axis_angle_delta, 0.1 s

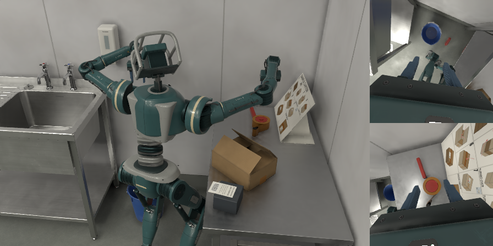R 644 -354 272, 39 17 -90, 39 -92 0, 60. L 336 353 293, -2 0 -100, 46 -89 -1, 60. Base. Camera -1240 -866 1174, 74 43 -52, 49 -87 -2

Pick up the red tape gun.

right position: 0.0 -0.1 0.0; rotation: 0.64 -0.76 -0.08 0.1
left position: 0.0 -0.1 0.0; rotation: 0.82 0.57 -0.06 0.1
base: 0.5 0.5 3.6
